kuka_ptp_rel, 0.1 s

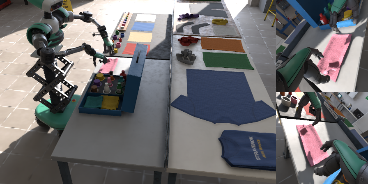R joints 89 61 -94 118 67 -45 28, 484 -116 889, -1 6 -100, 79 61 3, 66, tips 15 6 124, 23 87 125, 6 87 125, -10 40 66, -22 39 59. L joints 77 52 -78 110 67 -52 20, 511 88 888, -2 -6 -100, -76 64 -2, 65, tips 15 -7 124, 23 -87 126, 6 -87 125, -10 -40 66, -22 -40 59. Torso joints 239. Base. Camera 1055 -2025 2002, -10 81 -58, 99 13 0

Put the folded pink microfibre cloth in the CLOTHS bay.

R: PTP_REL {A1 0.21, A2 -0.51, A3 -0.02, A4 -0.53, A5 1.54, A6 0.13, A7 -2.57}
R: GRIP(65.8)
L: PTP_REL {A1 0.74, A2 -0.81, A3 -0.56, A4 -1.54, A5 2.18, A6 0.51, A7 -3.08}
